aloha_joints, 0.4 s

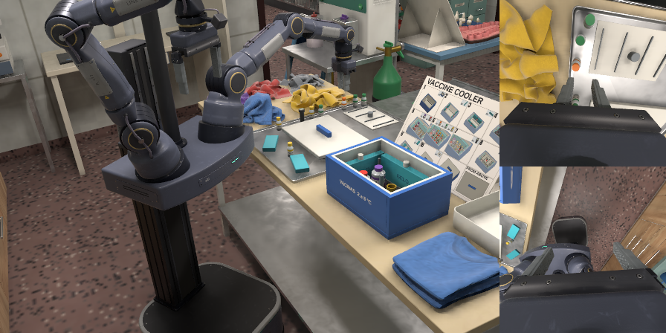R joints -51 -1 -24 85 -19 105 24, 331 -200 504, 0 0 -100, 0 -100 0, 110. L joints 79 52 4 37 -7 72 -13, 187 804 116, 0 -1 -100, 89 -46 1, 32. Torso joints 582. Base. Camera 1124 -1027 883, -56 68 -48, 80 59 -10
[1.373, 0.907, 0.064, 0.644, -0.129, 1.262, -0.230, 0.29, -0.898, -0.026, -0.421, 1.489, -0.330, 1.830, 0.417, 1.00, 0.582, 0.000, 0.000, 0.000]

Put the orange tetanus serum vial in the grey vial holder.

[1.394, 1.009, 0.065, 0.489, -0.124, 1.305, -0.263, 0.29, -0.897, -0.027, -0.422, 1.489, -0.332, 1.829, 0.416, 1.00, 0.582, 0.000, 0.000, 0.000]
